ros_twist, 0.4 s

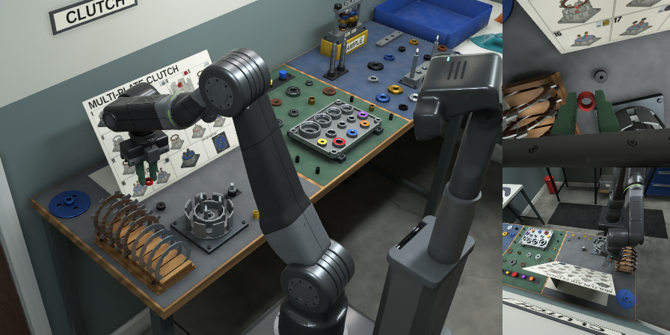R 587 22 979, 1 1 -100, -15 -99 -1, 22. Base. Camera -395 713 1945, 53 -58 -62, -73 -69 2

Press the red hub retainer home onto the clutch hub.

twist: {linear: {x: -0.203, y: -0.128, z: 0.027}, angular: {x: 0.00, y: -0.01, z: 0.30}}
gripper: {position: 0.000}
cmd_vel: {linear: {x: 0.000, y: 0.000}, angular: {z: 0.000}}
